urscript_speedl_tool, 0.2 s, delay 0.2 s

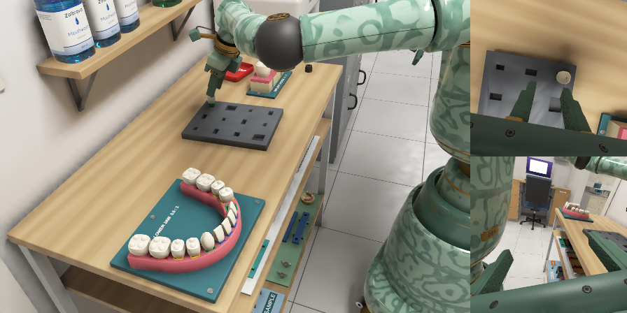R 413 453 1028, -49 10 -87, -82 -41 41, 110. L -89 496 948, -33 93 14, 38 0 93, 36. Camera 589, -4 61 79, 100 7 0

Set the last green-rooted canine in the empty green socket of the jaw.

speedl(in_tool([0.000, 0.000, 0.000, 0.00, 0.00, 0.00]), a=5) # right
rq_move(0) # right
speedl(in_tool([0.012, 0.037, 0.010, 0.01, 0.04, -0.06]), a=5) # left
rq_move(171) # left
